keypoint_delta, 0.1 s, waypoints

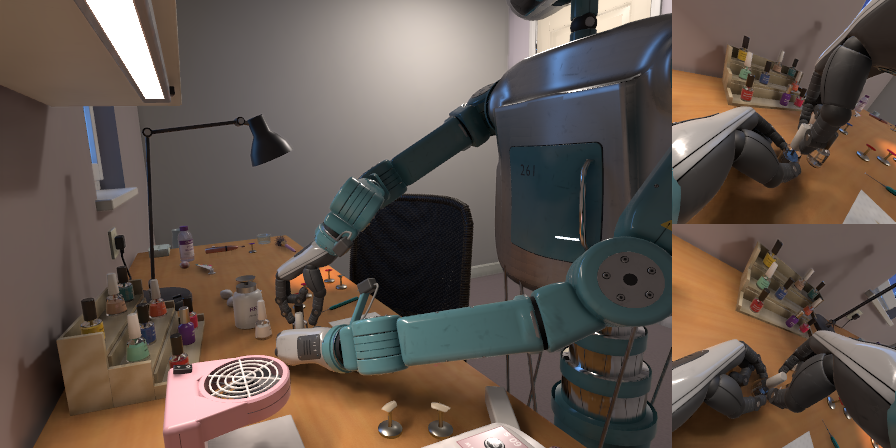R -75 272 660, 0 100 0, -95 0 32, 14, tips 15 27 124, 15 67 125, 7 44 74. L -77 320 654, -8 46 88, 100 0 9, 12, tips 16 -28 124, 15 -66 125, 7 -45 63. Camera 339, -1 17 99, 100 5 0

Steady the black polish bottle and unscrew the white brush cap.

R499500500494500501505500499t500504500i500496500m500500500 L500501500489501499512501501t502476492i505524491m500501500
